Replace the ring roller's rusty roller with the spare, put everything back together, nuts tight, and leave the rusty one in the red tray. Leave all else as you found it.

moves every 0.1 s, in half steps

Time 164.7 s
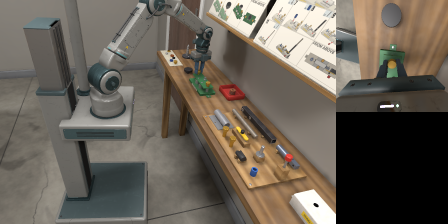C536 R554658565500600501594500535024e486559525

R500498500498620499500
R500498500498620499500
R499498502498614499500
R499498502498576499500
R499498502498532499510
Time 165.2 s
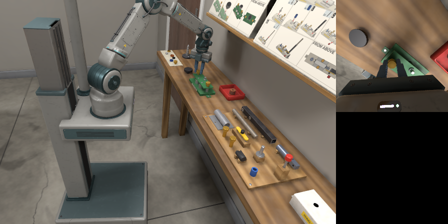C536 R554658565500600500583500445024e482560532

R500496500500504500508
R498498499500488500500
R499500497500448500500
R500502500500408500500
R501502498499386502500
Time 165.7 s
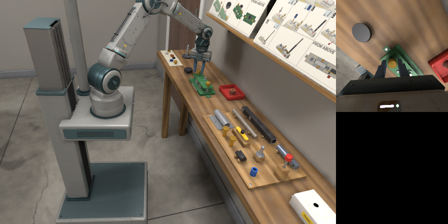C536 R553658566500600500596500471032e483560530

R501500498499380502500
R501500498500380500500
R501500498502380501500e524494466
R500500500501380503500
R500500500501380503500
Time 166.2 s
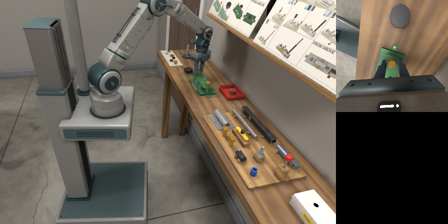C536 R554658565500600500573500568032e488558522

R500500500502380501500
R500500500502380501500
R501498498500380500500
R500500500499380502500
R498500499499380502500
